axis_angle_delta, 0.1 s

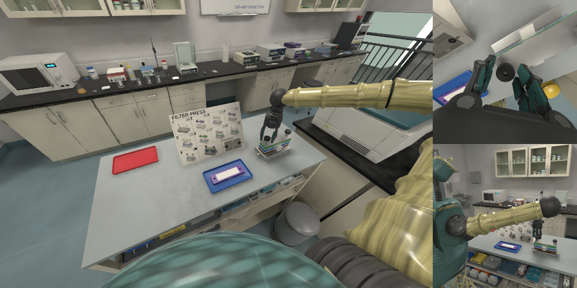R 657 -446 151, -1 0 -100, -57 -82 0, 46. Base. Head -14 44. Camera 130 -20 687, 70 -17 -70, -24 -97 0

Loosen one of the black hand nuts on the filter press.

position: 0.0 0.0 -0.1; rotation: 0.00 0.00 -1.00 26.5
base: 0.0 0.0 0.0
